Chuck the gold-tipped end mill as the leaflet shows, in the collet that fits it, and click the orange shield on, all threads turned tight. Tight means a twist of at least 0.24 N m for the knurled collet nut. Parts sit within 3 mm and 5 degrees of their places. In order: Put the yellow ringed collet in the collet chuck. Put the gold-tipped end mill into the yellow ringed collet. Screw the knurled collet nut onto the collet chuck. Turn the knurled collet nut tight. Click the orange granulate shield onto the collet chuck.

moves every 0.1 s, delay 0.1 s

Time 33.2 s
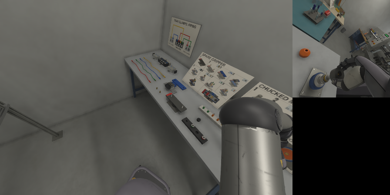C549 R620624267501600500505500400028t512520604i520560605m504561605r491536547e551546276

R499524500
R499522499
R498516499
R498511500
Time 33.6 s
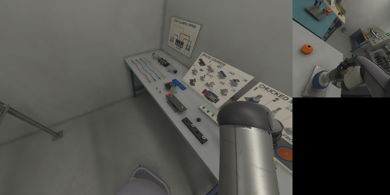C549 R620632267501600500505500400028t512520604i520560605m504561605r491536547e553550277

R499507500
R499505500
R499505500
R499505500
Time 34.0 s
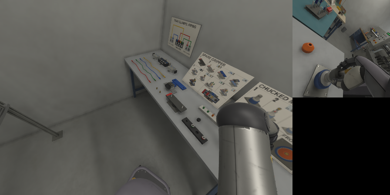C549 R620635267501600500505500400028t512520604i520560605m504561605r491536547e554552277

hold
Rt503528490m501485495
hold
hold
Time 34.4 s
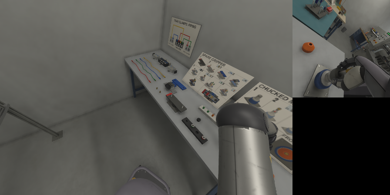C549 R620635267501600500505500400028t512520604i520560605m506561605r491536547e554552278

R499501500501522500500
R499501500501544500500
R499502500501561500500
R499501500501565500500e545514483
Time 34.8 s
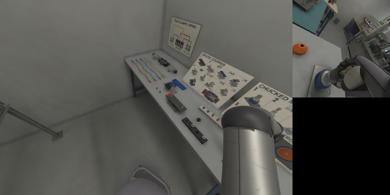C549 R620635267502600501466501406028t511520604i521560605m506561605r491536547e562555276

R498501501501566500500t505529489
R498501501501566500500
R498501501501567501500
R498501501501567500500e527493478
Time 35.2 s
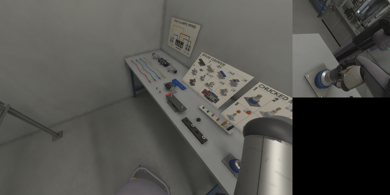C549 R620636267502600500410502457028t512520604i521560605m506561605r491536547e575558269

R498501501502567500500
R498501502502567500500
R499501502502567500500t504530488i497484495
R499501502501567500500
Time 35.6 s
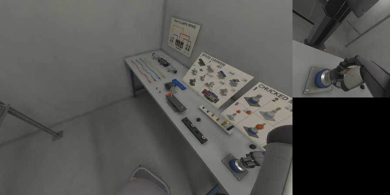C549 R620636267502600500406502534028t513519604i521560605m506561605r491536547e580552263

R499500502501567500500
R499500502501566500500t503532487
R499501502501566500500
R499501502501567500500
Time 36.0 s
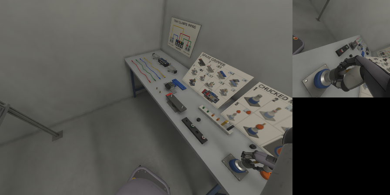C549 R620636267502600499457501590028t513519604i520559605m506560605r491536547e578544262

R500500502501567500500
R500500502501567500500
R500500502501567500500
R500500502501567500500
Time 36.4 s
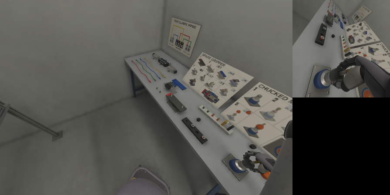C549 R620636267501600499534500594028t512519604i520559605m506560605r491536547e569537263

R500500502500567500500
R501500502501566500500i498486496
R501500501501566500500t505532488e463496514
R500500501501563499500
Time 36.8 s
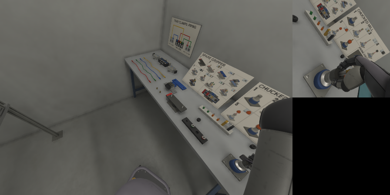C549 R620636267500600500591500542028t511518604i520559605m506560605r491536547e557534268

R499500501500545500500
R499500501500524500500t505531489i498487497m499488496
hold
Rt506530489
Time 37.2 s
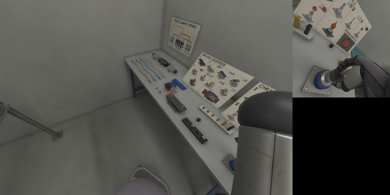C549 R620636267500600500600500504028t511519604i520559605m506560605r491536547e551534270

Rt506529489i498487496
Rt504522493i498490497m500490497
Rt501508498i499497499m500497499
Rt500499500i500501500m500501500
Rt500498500i500502500m500502500
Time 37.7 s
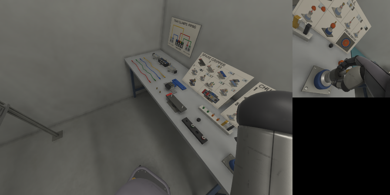C549 R620636267500600500600500504030t511518604i520560605m506561605r491536547e551534270

Rt500497500i500503500m500503500
Rt500497500i500504500m500504500
R499500500t501494500i500505500m500505500r500499504
Rt502497500i500503500m500501500
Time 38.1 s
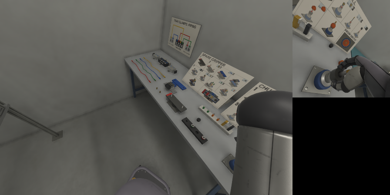C549 R620636267500600500600500504037t511514604i520564605m506565605r491536547e550534270

R499500500500497500500r500499504
R500499500500479500500t501501500r500499504
R500499499500458500500r500499504
R500499499500443500500r500499504
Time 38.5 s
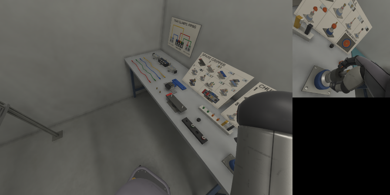C549 R620636267500600499599500517041t512512604i520566605m506566605r491534552e554533268

R499500499500437500500e541497478
R498500500500436500500
R498499500499435500500
R498499500499435500500
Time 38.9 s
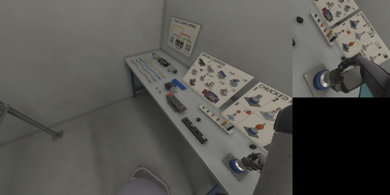C549 R620636268501600499562500579040t512513604i520566605m506565605r491534556e567533261

R499499500499435500500
R499499499499436501500
R499499499499436501500
R499500499499436501500
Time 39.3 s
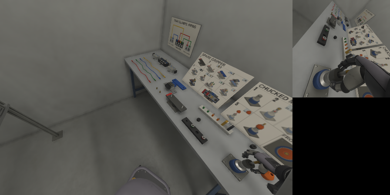C549 R620636268502600499489501599040t513513604i520566605m506565605r491534556e577538258

R499500499499436501500
R499500499499436500500
R498499500499436500500
R498499500499437500500
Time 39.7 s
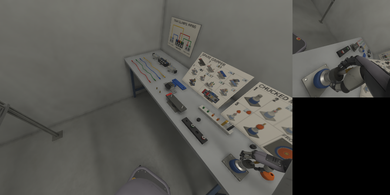C549 R620636267502600499423502563040t513513604i520566605m506565605r491534556e581547259

R499499500499437500500
R499499500499437500500
R499499500499436500500
R498499500499436500500
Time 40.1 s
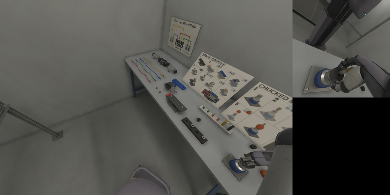C549 R620636267502600500400502492040t513513604i520566605m506565605r491534556e579554264

R498500500499436500500e469509526
R499499500499436500500e460510530
R499499500499436500500
R499499500499436500500
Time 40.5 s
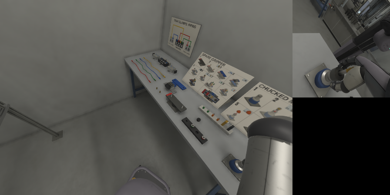C549 R620636267502600501434502425040t513513604i520566605m506565605r491534556e567557274

R498499500499438500500
R498498499499451501500
R497497498499467501500
R498498498500484501500
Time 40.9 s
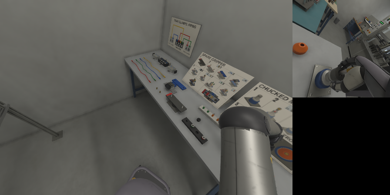C549 R620636267501600501496501400040t513513604i520566605m506565605r491534556e555554278

hold
hold
R499499500500500500500
hold
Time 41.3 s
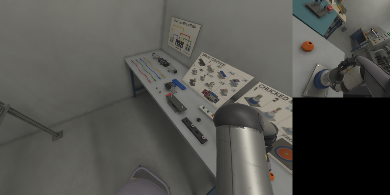C549 R619636267500600501505501400040t513513604i520566605m506565605r491534556e553553278

Rt500504500i500496500m500495500
Rt500505500i500495500
Rm500495500
Rt500504500i500496500m500495500
Rt500506499i500498500m500496499
Rt502521494i499490498m499490496r500500498
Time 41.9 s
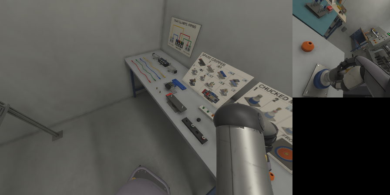C549 R619636267500600501505501400030t513518604i520561605m505560605r491534555e553553278

Rt504535486i498483495m499483492
Rt504538483i498481494m499481491r500500497
R499499499500504500500t504538482i498479493m500480491
R499499499500522500500r500500498
R499499499500543500500t504537484i497480494m499480492r500500498
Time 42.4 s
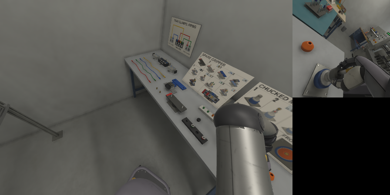C549 R619636267500600501499501400028t512519604i522559605m507559605r491534552e555554278

R500499499500559500500t504532487i496484495m498483493r500500498
R499499499500564500500t505527491i496487497m498486495r500500498
R499499499500565501500t504522493i498489497m500488496r500501498
R498499499500566501500t504519495i499491498m500490497r500501498
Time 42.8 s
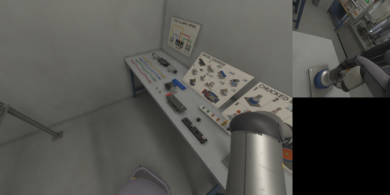C549 R619636267500600500433501426028t512519604i520560605m505559605r491534550e568559273

R499499499500566501500t503517495i499492498m500491497r500501498
R498499499500566500500t503516496r500501498
R498499499500566500500t503517496
R498499499500566500500t504525493i498488497m500487496r500501499e514482483
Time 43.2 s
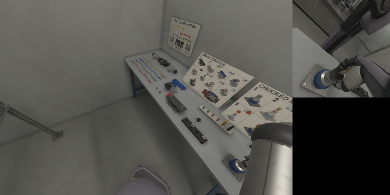C549 R619636267500600500400500495029t512518604i520559605m505559605r491535547e578558266

R499499500501567501500t505532489i498485496m500485494
R498499500501567501500t506533487m500484493
R498499500500566500500t506532488m499484494
R498499499500566500500t506531489m499485494
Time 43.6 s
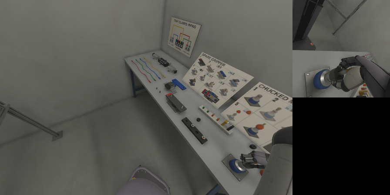C549 R619636267499600501426499568028t512518604i521559605m505559605r491536547e579550262

R498499500500566500500t505530489
R498499500500566500500t505527491i498487496m500487495
R498499500500566501500t504524493i498489497m500489496
R497499500499566501500t504522494i498490498m500490497
